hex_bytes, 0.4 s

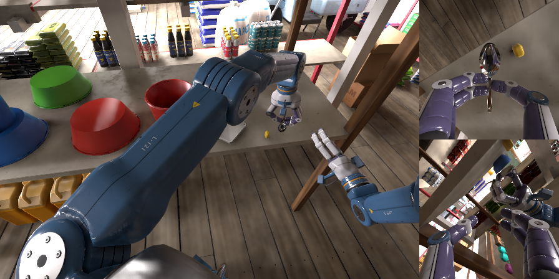R 356 485 439, -20 -6 98, -75 -64 -19, 39, tips 0 -29 145, 12 27 146, -12 27 146. L 266 522 548, 19 98 2, -90 16 40, 2, tips 0 11 129, 12 -8 130, -12 -8 131. Camera 1289, -1 75 67, 100 1 0

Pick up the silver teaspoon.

800800800800800800B0680080080080080080080080080076A72D68C8B6724513FFF800800800800800800800800800
